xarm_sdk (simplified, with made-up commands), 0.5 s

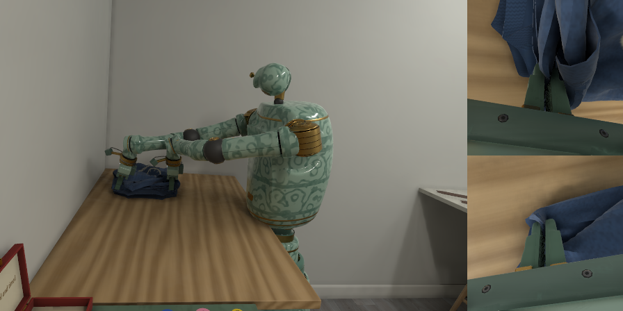R 671 -242 840, 26 -25 -93, -11 -97 23, 4. L 444 -233 846, -4 -30 -95, -10 -95 30, 5. Base. Camera 668 1315 1319, -30 -93 -19, -95 28 11
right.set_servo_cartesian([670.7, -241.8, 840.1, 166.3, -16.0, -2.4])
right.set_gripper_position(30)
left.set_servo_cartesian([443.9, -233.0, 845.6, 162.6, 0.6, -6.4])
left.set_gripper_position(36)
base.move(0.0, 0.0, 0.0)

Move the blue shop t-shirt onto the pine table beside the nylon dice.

right.set_servo_cartesian([672.7, -230.3, 857.7, 160.9, -16.0, -0.8])
right.set_gripper_position(0)
left.set_servo_cartesian([445.9, -219.4, 862.5, 157.0, 0.4, -5.9])
left.set_gripper_position(0)
